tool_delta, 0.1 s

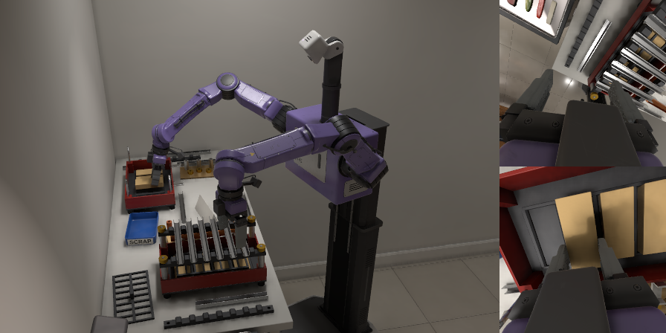R -404 1019 1853, -25 97 -5, -19 1 98, 50. L -57 814 1163, 0 100 0, -49 0 87, 94. Base. Camera 1975, 0 46 89, 100 1 0

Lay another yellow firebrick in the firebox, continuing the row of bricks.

R495500515500501500490 L500500500
